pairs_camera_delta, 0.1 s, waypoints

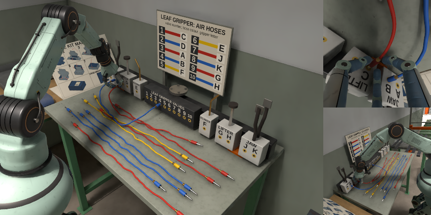R -249 -129 1470, 24 66 71, -79 -28 54, 28, tips 0 -23 147, 18 11 146, -19 11 147. Base. Camera 752, 0 -84 -54

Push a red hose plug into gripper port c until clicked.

position x=-2 y=+4 z=+0 rotation rx=+2.8 ry=+1.8 rz=-2.8 grip=-5 thumb thumb_x=+0 thumb_y=+5 thumb_z=+0 index index_x=-4 index_y=-2 index_z=+0 middle middle_x=+4 middle_y=-3 middle_z=+0 | base forward=+0 left=+0 turn_left=+0.0
